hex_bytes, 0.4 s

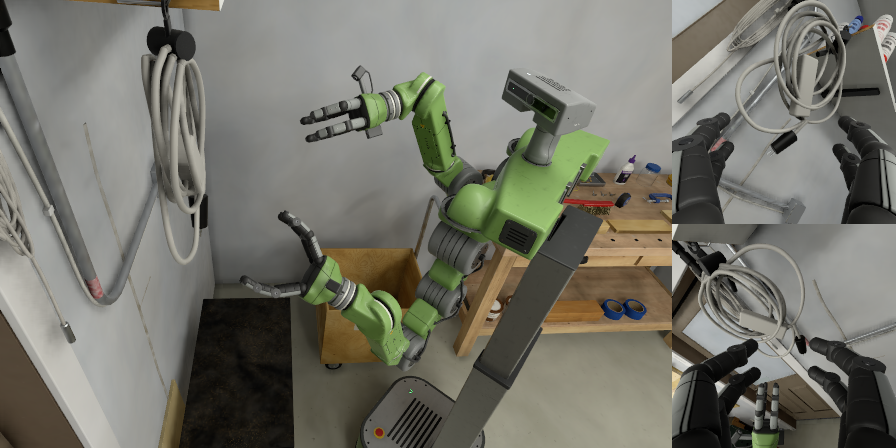R -4 411 790, -90 16 -41, -25 58 77, 56, tips 18 -36 146, 18 36 146, -18 36 146, -18 -36 146. L -73 561 591, -87 -47 16, 44 -57 69, 119, tips 18 68 147, 18 -68 147, -18 -68 147, -18 68 147. Camera 1499, 6 64 77, 100 -9 0

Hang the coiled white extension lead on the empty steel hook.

done
